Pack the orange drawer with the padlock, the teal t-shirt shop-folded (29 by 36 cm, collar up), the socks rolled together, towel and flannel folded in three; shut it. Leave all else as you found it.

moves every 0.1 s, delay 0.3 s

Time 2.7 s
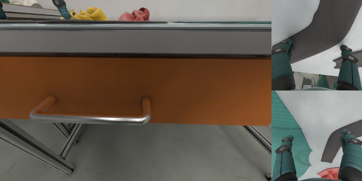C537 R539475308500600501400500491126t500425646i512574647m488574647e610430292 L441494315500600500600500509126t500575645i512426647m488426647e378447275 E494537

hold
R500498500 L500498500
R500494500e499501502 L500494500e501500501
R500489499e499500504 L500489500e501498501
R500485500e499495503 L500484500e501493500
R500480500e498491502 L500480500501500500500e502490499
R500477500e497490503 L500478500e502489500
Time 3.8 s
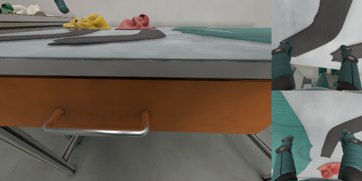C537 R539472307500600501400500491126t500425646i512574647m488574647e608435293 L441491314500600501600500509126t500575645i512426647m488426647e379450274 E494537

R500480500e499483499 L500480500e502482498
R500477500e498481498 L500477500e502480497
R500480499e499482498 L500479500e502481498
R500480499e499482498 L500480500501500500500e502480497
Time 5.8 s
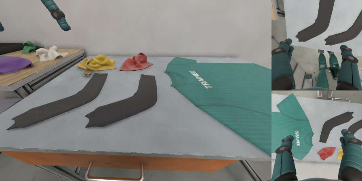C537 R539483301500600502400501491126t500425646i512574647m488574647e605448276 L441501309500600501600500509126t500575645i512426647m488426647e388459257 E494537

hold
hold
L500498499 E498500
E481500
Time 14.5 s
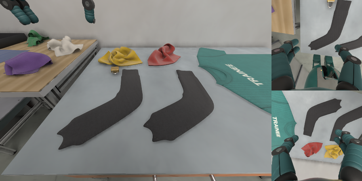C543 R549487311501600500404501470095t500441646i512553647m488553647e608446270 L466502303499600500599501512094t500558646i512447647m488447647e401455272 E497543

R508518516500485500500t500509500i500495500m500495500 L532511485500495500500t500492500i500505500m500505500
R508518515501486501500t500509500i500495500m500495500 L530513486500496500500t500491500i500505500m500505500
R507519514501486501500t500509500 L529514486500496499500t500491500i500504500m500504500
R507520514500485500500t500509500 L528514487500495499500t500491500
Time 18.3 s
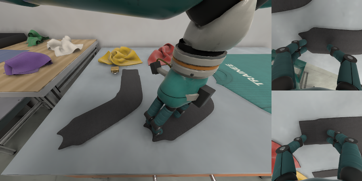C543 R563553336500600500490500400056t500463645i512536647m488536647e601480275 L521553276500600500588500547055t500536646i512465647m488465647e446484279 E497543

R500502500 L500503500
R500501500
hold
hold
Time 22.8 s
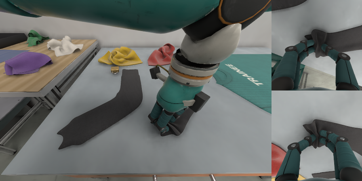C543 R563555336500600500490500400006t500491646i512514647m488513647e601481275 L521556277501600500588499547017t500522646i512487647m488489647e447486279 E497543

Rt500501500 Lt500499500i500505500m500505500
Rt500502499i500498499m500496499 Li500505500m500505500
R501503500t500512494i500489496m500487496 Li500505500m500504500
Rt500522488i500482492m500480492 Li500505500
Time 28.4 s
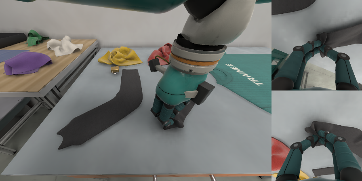C543 R562548336500600500490500400000t500496645i512510647m488511647e602477275 L520549277500600500588500547000t500516644i512504643m488503645e445482280 E497543

R491493500499499500500 L491493500
R489494500500499500500 L490493500500499500500
R486494501500499500500 L488494500
R484494501500499500500 L487494500500499500500
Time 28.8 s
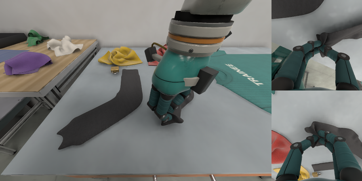C543 R558543336500600500492500400000t500496645i512510647m488511647e601475276 L516544277499600500588500548000t500516644i512504643m488503645e442479281 E497543

R483495500500499500500 L485495499
R481496500500498500500 L484496499500499500500
R478496501 L483496499499499500500
R476496501 L481497500499499500500
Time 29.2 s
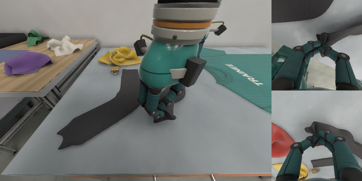C543 R551541336500600500494500400000t500496645i512510647m488511647e597475278 L510542277500600500587500549000t500516644i512504643m488503645e436478281 E497543

R475497501500499500500 L479498500500498501500
R474498502 L479498499
R474499502500499500500 L479498499
R475500501 L480499499
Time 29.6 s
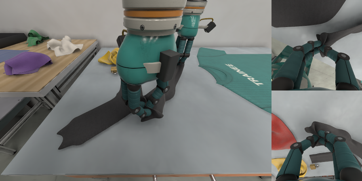C543 R540539337500600500495500400000t500496645i512510647m488511647e591475281 L502540277500600500586500551000t500516644i512504643m488503645e428477280 E497543

R480500501500499500500 L484500499500499500500
R486500501e488496504 L489500500
R493500500 L495500500
hold
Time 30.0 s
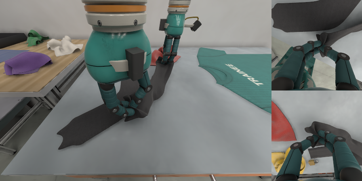C543 R531539338500600500497500400000t500496645i512510647m488511647e582475284 L494540276500600500586500552000t500516644i512504643m488503645e420476279 E497543

hold
hold
L499500500
hold
R499500500
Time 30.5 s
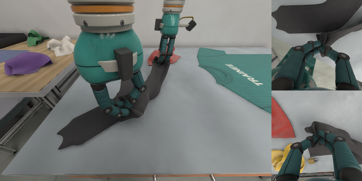C543 R530539338500600500497500400000t500496645i512510647m488511647e581474284 L493540276499600500586500552000t500516644i512504643m488503645e418476278 E497543

R496500500 L498500500
R492500499 L495500500
R487501498 L492501500500499500500
R483501498500499500500 L490501500
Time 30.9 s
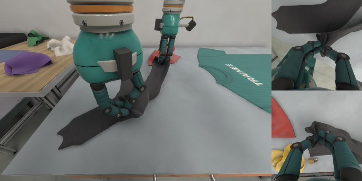C543 R529539338500600500497500400000t500496645i512510647m488511647e580474284 L492540276499600500586500552000t500516644i512504643m488503645e418475278 E497543

R480501498 L488501500500499500500
R480502497 L487501500
R480503497 L487502500500499499500
R480503497 L488503500
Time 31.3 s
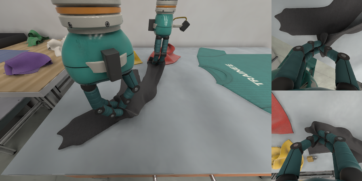C543 R522539337500600500498500400000t500496645i512510647m488511647e575475285 L488540276499600500585500553000t500516644i512504643m488503645e413475277 E497543

R481502497500499500500 L488503501499499500500
R482503497 L488503501
R483504498 L488504501500499500500
R483504498 L488505500500499500500
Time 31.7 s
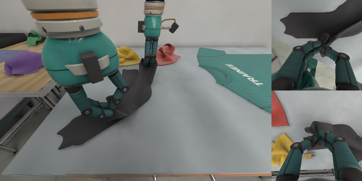C543 R513540336500600500498500400000t500496645i512510647m488511647e568476286 L483541277500600500584500554000t500516644i512504643m488503645e408475274 E497543

R484504497500499500500 L488505500500498500500
R485505497 L488505500
R485507497 L488506500
R486508497500499500500 L489508500500499500500
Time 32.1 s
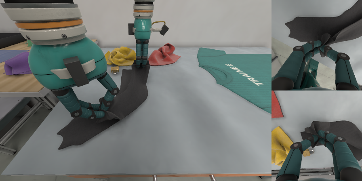C543 R506542335500600500499500400000t500496645i512510647m488511647e562477287 L477543277500600500583500556000t500515644i512504643m488503645e402476272 E497543

R487511497 L489511501
R487514498 L489513501
R488515498 L490514501500499500500
R491514498501499500500 L491514501
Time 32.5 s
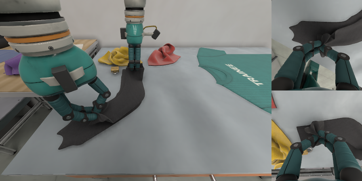C543 R500546334500600500500500400000t500496645i512510647m488511647e556479286 L472547277500600500582500557000t500515644i512504643m488503645e398477269 E497543

R493512498 L493512501
R495509498 L496508501
L498504500
R500501500
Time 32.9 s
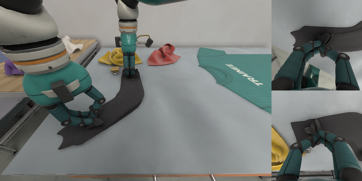C543 R495552333500600500501500400000t500496645i512510647m488511647e551482285 L468552277501600500582500557000t500515644i512504643m488503645e395480266 E497543

hold
hold
R500500502t500521486i500482491m500481490 L498500499t500481491i500508495m500512493
R500500503t500500496i500500497m500499497 Lt500497498i500489502m500491500
R499500503t500477501i500520500m500519500 L498500499t500516501i500467504m500470502
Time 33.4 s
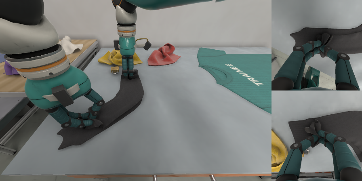C543 R495553333500600500501500400000t500496645i512510647m488511647e550482285 L468553277500600500582500557000t500515644i512504643m488503645e395480265 E497543

R500500503t500471501i500524500m500527500 L497500498t500524502i500461503m500465502
R500500503t500468501i500527501m500527500 L497500498i500468502m500470502
R500500503t500481500i500515500m500514500 L498500498m500480500
R500500503t500492500i500507500 L498500498
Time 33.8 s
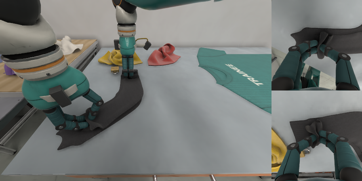C543 R495553334500600500501500400028t500479646i512523646m488524647e549482284 L467553277500600500582500557029t500527645i512480647m488482647e394480265 E497543

R500500503 L497500498
R499500503 Lm500498500
R500500503 L498500499
R500500503 L497500498
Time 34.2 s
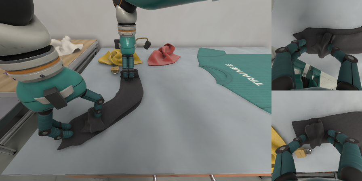C543 R495553335500600500501500400060t500461646i512538647m488538647e547482284 L465553276500600500582500557059t500539646i512463647m488462647e392480264 E497543

R500500503 L497500498
R500500503 L498500498
R500500503 L498500498
R500500503 L497500499
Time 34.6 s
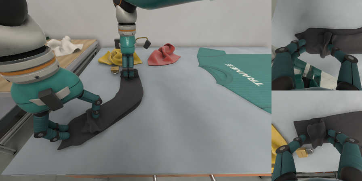C543 R495553337500600500501500400060t500461646i512538647m488538647e546482284 L464553275500600500582500558060t500539646i512463647m488462647e391479263 E497543

R500500503 L497500499
R500500503 L498500498
R500500504 L498500498
R499500503 L497500498
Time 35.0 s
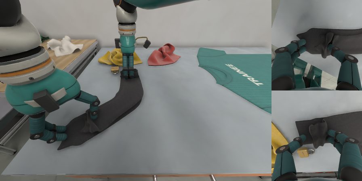C543 R495553338500600500501500400060t500461646i512538647m488538647e544481284 L463553275501600500582500557060t500539646i512463647m488462647e390479262 E497543

R499500503
L499500499
hold
hold
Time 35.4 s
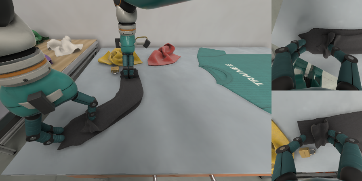C543 R495553339500600500501500400060t500461646i512538647m488538647e542481283 L462553274501600500582500557060t500539646i512463647m488462647e389479262 E497543

hold
R501494500 L499494500
R501487500 L499488499
R501479500 L498481498e497485501
R502474499 L497477498e496482501
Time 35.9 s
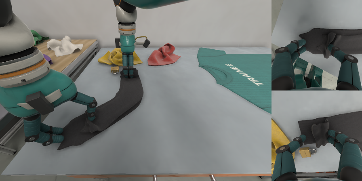C543 R495552339500600500501500400060t500461646i512538647m488538647e542480284 L462552274501600500582500557060t500539646i512463647m488462647e389478262 E497543

R504470500e510482505 L496476497e495483499
R505470499 L495477496
R508470498 L494479496
R511472496499500500500 L493481495500500501500
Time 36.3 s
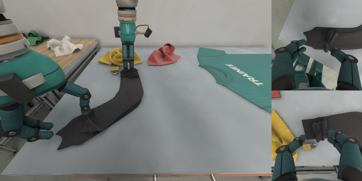C543 R496541339500600501501501400060t500461646i512538647m488538647e547475286 L461543273501600500582500558060t500539646i512463647m488462647e387471261 E497543

R514471496 L492482494
R517472495 L491483494
R520473493 L490485493
R522474492499501500500 L489487492
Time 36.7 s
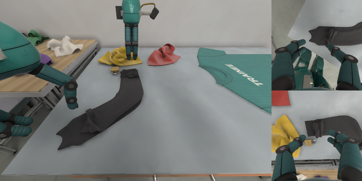C543 R500528338500600500501500400060t500461646i512538647m488538647e555469287 L458534271500600500582500558060t500539646i512463647m488462647e384465259 E497543

R524476492 L489489492
R523480492 L489492492
R519485493 L491495493
R514490495 L494497495
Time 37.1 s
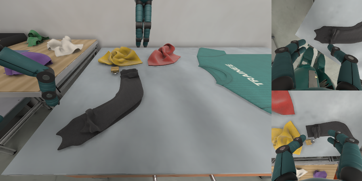C543 R510516335500600500500500400060t500461646i512538647m488538647e567464288 L453528267500600500582500558060t500539646i512463647m488462647e380461254 E497543

R507495498 L496499498
hold
R500500500
hold
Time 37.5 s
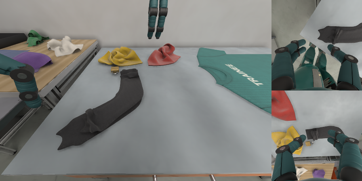C543 R516512332500600500500500400060t500461646i512538647m488538647e574462287 L450527265500600500582500558060t500539646i512463647m488462647e377459251 E497543

L501501500i500499500
L503503502
L506507504
L509512506501499499500
L510516507
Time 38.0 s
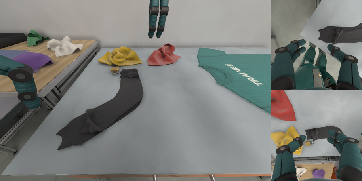C543 R516512332500600500500500400060t500461646i512538647m488538647e574462287 L450527265500600500582500558060t500539646i512462647m488462647e377459251 E497543

L511519507501500499500
L511521507502500498500
L510522507
L508522506501499498500e506513505
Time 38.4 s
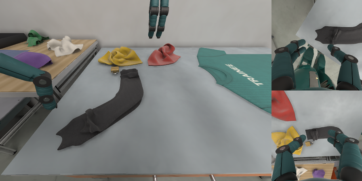C543 R516512332500600500500500400060t500461646i512538647m488538647e574462287 L455534268501600501581499558060t500539646i512462647m488462647e381465255 E497543

Re500496500 L506523504501499498500
L504523503
L503521502501500499500
L501521501
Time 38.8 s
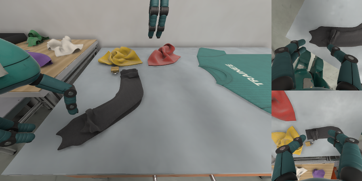C543 R516512332500600500500500400060t500461646i512538647m488538647e574462287 L458543270503600502581496559060t500539646i512462647m488462647e383472258 E497543

L501516501
L500511501
L500506500
hold
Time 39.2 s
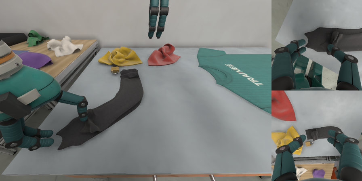C543 R516512332500600500500500400060t500461646i512538647m488538647e574462287 L459552271505600503581495559060t500539646i512462647m488462647e384478257 E497543

hold
hold
hold
hold
L500501500
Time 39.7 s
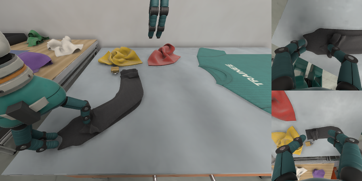C543 R516512332500600500500500400060t500461646i512538647m488538647e574461287 L459554271505600503581494559060t500539646i512462647m488462647e385479257 E497543

L500502500
L500502500
L500502500
L500502500
L500502500
L501502500
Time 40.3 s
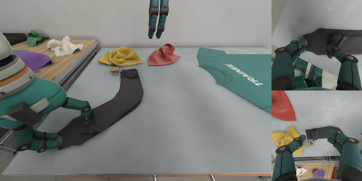C543 R516512332500600500500500400060t500461646i512538647m488538647e574461287 L459555271505600503581494559060t500539646i512462647m488462647e385479257 E497543

L501503500t500501500
L500503501
hold
hold
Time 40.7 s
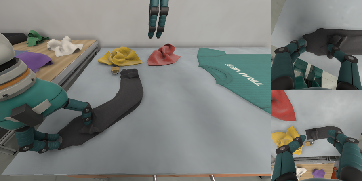C543 R516512332500600500500500400060t500461646i512538647m488538647e574462287 L460556271505600503581494559060t500539646i512462647m488462647e385480257 E497543

hold
Lm500499500
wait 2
Lt500495500i500505500m500505500
hold
Lt500495500
L499502500t500495500i500505500m500505500
Lt500495500i500505500m500505500
